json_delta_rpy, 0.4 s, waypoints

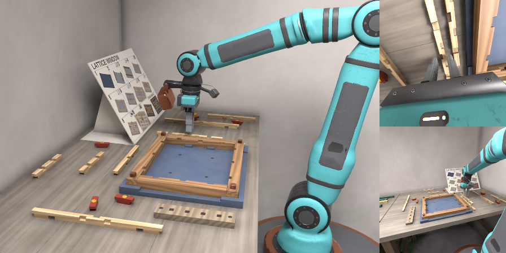R 469 -138 844, 0 0 -100, 11 99 0, 24. Camera 398 1089 1264, 5 -95 -32, -100 -7 4

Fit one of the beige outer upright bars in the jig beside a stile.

{"arm": {"position": {"x": -0.4, "y": -0.1, "z": -28.8}}}
